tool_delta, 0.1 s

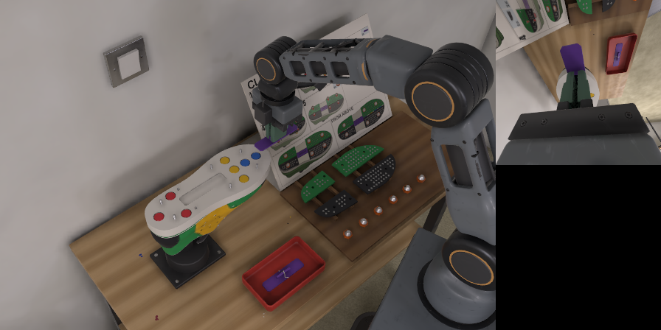R 52 855 805, 1 100 -3, 65 -3 -76, 4. Camera 1118, -1 77 64, 100 1 0

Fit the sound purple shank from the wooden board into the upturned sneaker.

R435495502499499501496
